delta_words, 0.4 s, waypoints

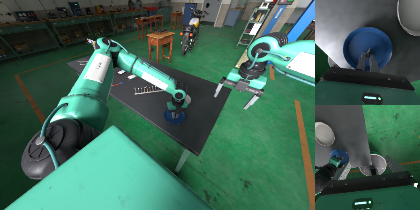R 319 315 333, 0 100 0, 78 0 -62, 110. L 114 545 420, 1 100 -1, 98 0 20, 14. Camera 567, 0 72 69, 100 0 0

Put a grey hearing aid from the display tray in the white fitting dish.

R near 1 L up 12 tipaway 1 tipleft 1
